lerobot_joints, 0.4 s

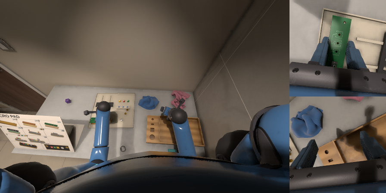R joints -6 -23 140 -8 -88 -145, 384 -214 162, 49 -9 -87, -47 -86 -18, 94. L joints -4 -1 102 -28 -99 -98, 441 295 56, 6 46 -88, 99 -13 0, 41. Torso joints 708. Base. Camera 100 -9 840, 53 -7 -84, -14 -99 0
{"right_j1.pos": -6.1, "right_j2.pos": -22.5, "right_j3.pos": 139.7, "right_j4.pos": -7.9, "right_j5.pos": -88.1, "right_j6.pos": -144.6, "right_grip.pos": 100, "left_j1.pos": -3.9, "left_j2.pos": -1.1, "left_j3.pos": 102.3, "left_j4.pos": -28.2, "left_j5.pos": -98.5, "left_j6.pos": -98.3, "left_grip.pos": 43, "t1.pos": 708.2, "forward.pos": 0.0, "left.pos": 0.0, "turn_left.pos": 0.0}

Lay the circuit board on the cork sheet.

{"right_j1.pos": -6.1, "right_j2.pos": -22.5, "right_j3.pos": 139.7, "right_j4.pos": -7.9, "right_j5.pos": -88.1, "right_j6.pos": -144.6, "right_grip.pos": 100, "left_j1.pos": -3.8, "left_j2.pos": -0.9, "left_j3.pos": 101.2, "left_j4.pos": -28.2, "left_j5.pos": -97.6, "left_j6.pos": -98.0, "left_grip.pos": 33, "t1.pos": 708.2, "forward.pos": -0.1, "left.pos": 0.1, "turn_left.pos": 0.0}
